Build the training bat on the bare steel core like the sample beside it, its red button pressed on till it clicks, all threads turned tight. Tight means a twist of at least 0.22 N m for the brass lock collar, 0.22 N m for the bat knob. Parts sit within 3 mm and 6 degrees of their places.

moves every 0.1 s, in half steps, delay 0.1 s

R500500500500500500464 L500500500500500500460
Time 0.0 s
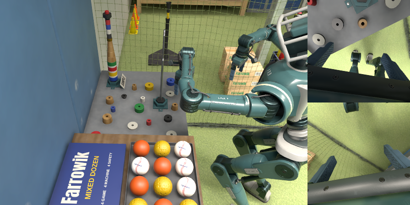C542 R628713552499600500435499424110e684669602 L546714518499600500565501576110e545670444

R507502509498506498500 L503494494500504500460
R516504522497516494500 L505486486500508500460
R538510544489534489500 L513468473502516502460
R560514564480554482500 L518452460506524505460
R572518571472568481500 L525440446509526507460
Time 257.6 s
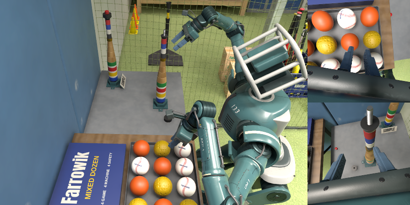C542 R531656526429571494491499600065e618655574 L523687401460591514533500594024e554672327

R507606448500468500500
R501608452500470500500
R498610458500470498500e509534511
R495612465498472498500
R495612469498474500500
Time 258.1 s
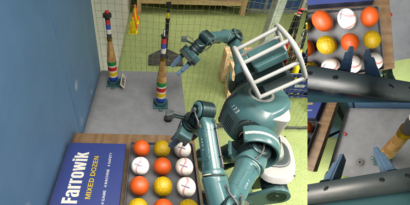C542 R533684513435571474462500593065e620667578 L523687401460591514533500594024e554672327

R494614473500476500500
R496616480500478500500
R495614485500480500500
R495616487500482500500e486518503
R495614489500484500500e480512502
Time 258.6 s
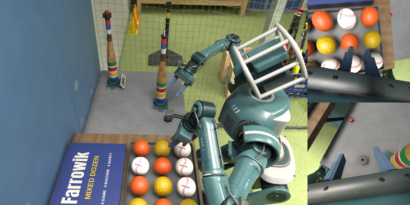C542 R531714507442571460443500582065e619675579 L523687401460591514533500594024e554672327

R497610494500486500500
R496600496500490500500
R496574496e476522500
R494548495
R496522498
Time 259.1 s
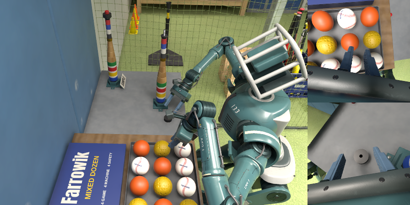C542 R530740505446571454435500576065e612680579 L523687401460591514533500594024e555672327

R498508500
R500500500
hold
hold
R496508496
R491520491
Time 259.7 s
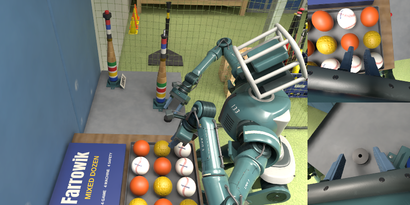C542 R530744504446571454435500576065e611681579 L523687401460591514533500594024e554672327

R487538489
R487550489
R493546493
R498532498
R502516500
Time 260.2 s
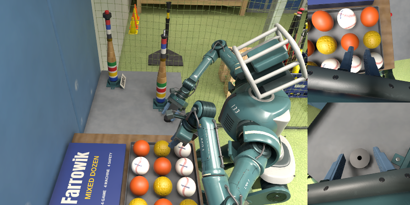C542 R527753502446571454435500576065e604684578 L523687401460591514533500594024e555672327

hold
R500502500
R500500500502500500467
hold
hold
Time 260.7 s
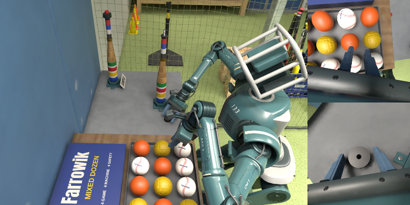C542 R527755502446571454435500576062e603686578 L523687401460591514533500594024e555672327

hold
hold
hold
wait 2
R498484500
R498464500
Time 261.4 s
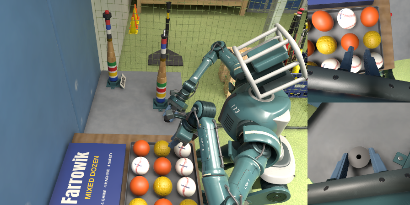C542 R527755502446571454435500576046e603686578 L523687401460591514533500594024e555672327

R500436500e516470502
R500412500498502500500e524460504
R500396498498504500500
R500388498500504500500
R502384498500506500500
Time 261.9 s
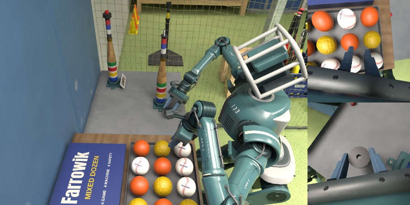C542 R527737502445571455436500577046e608678578 L523687401460591514533500594024e554671327

R500384500500508500500
R500384502500510500500e512464497
R500384502500510500500e507460495
R502384504500510500500e505460492
R501384506500512500500
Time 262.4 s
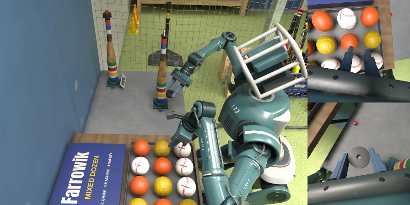C542 R527707502442571459442500582046e612670578 L523687401460591514533500594024e555672327

R501384510500514500500
R499384512500514500500
R498386518500516500500
R498386520500516500500e498454484
R498386526500518500500e500452482
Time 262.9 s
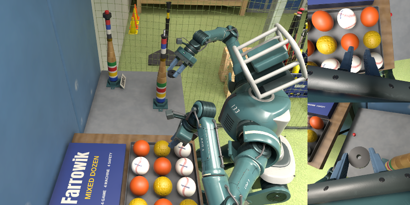C542 R528676505438571467453500588046e611660575 L523687401460591514533500594024e555672327

R497388532500520502500e498452480
R494390540500522502500e496456480
R492394545500526500500e494454475
R487398553500528500500e493452471
R484402561502532500500
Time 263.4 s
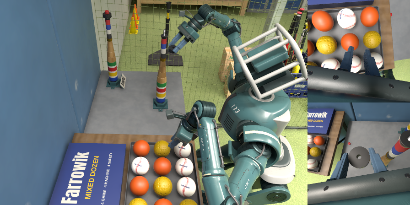C542 R527647514433571479470500595046e611648570 L523687401460591514533500594024e554672327

R477416572502536500500
R471434576500538500500
R467464567500532502500
R471490553502526502500
R475514534502516500500
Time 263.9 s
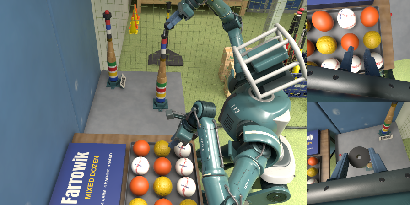C542 R521628531430571499499501600046e607638563 L523687401460591514533500594024e554672327

R480522518500508500500
R489518507
hold
hold
hold
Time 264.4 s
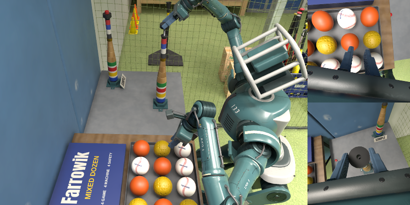C542 R517631536430571505507500600046e606639563 L523687401460591514533500594024e554672327

R500502498
R500504498500502500500
R500508498
R500510498
R500512500
R500512500
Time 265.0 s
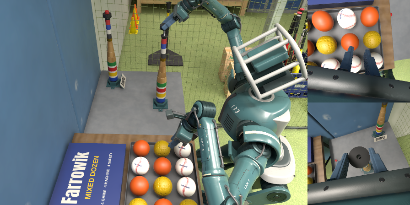C542 R517632536430571506508500600046e607639563 L523687401460591514533500594024e554672327

R500512500
R500512500
R500512500
hold
hold
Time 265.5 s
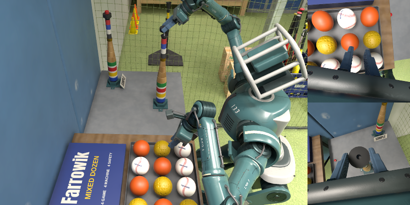C542 R517635536430571506508500600046e607641565 L523687401460591514533500594024e554672327

hold
R500504498
R500510498
R498514500
R500512500
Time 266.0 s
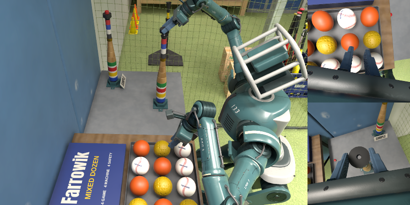C542 R517637536430571506508500600046e607642565 L523687401460591514533500594024e554672327

R500508500
hold
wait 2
R500502500
R500504500
R500506500
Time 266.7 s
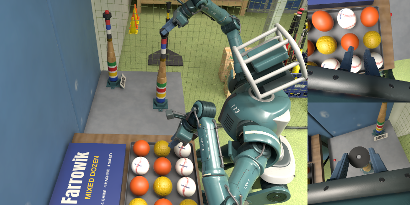C542 R517639536430571506508500600046e607643566 L523687401460591514533500594024e554672327

R500508500
R500510498
R500508498
R498500500
hold
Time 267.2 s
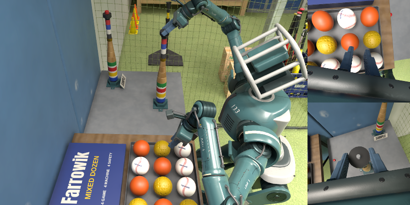C542 R517640536429571506508500600046e608643566 L523687401460591514533500594024e554672327

hold
hold
hold
hold
R500500500500518500500
R500502500498542500500
